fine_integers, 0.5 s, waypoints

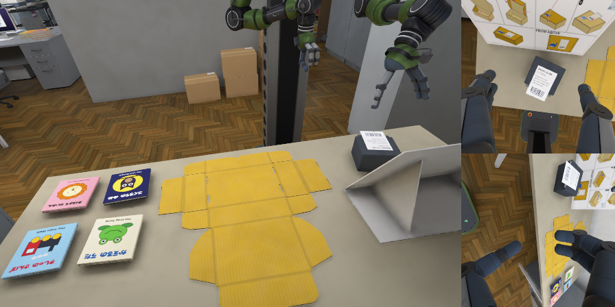R 340 -56 236, 58 -1 -81, 81 0 58, 46, tips 0 -32 129, 12 31 130, -12 31 130. L 682 79 237, 31 5 -95, 1 -100 -4, 126, tips 0 75 145, 12 -74 147, -12 -74 147. Base. Camera 1287 -489 595, -79 7 -61, 14 99 -8
34049,-5641,23552,18589,18622,5918,4626,0,-3231,12925,1151,3105,13047,-1152,3105,13047,68175,7878,23738,-30577,-114,-4819,12610,0,7518,14543,1152,-7409,14653,-1152,-7409,14652,0,0,0

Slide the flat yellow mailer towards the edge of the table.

34093,-6038,23520,18607,18596,6018,4640,0,-3225,13002,1152,3077,13105,-1152,3077,13105,68214,7435,23745,-30524,-96,-4800,12610,0,7519,14542,1152,-7410,14652,-1151,-7410,14652,1373,-10847,-95
